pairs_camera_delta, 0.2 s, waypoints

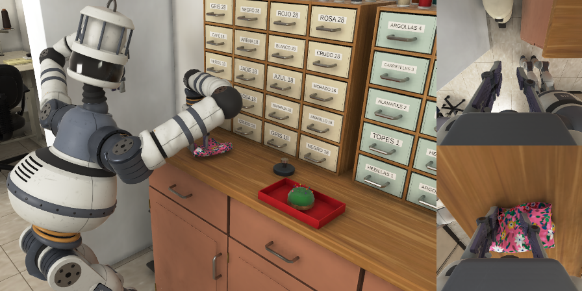R -69 -5 1463, 4 91 41, 90 -21 37, 42. L -374 -223 1587, 0 92 40, 68 30 -67, 30. Camera 1462, 0 -92 -40

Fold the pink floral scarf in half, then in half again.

R: position x=+1 y=+2 z=+1 rotation rx=+0.5 ry=+0.2 rz=-0.5 grip=-1 | L: position x=+0 y=+0 z=+1 rotation rx=-0.2 ry=+0.0 rz=+0.0
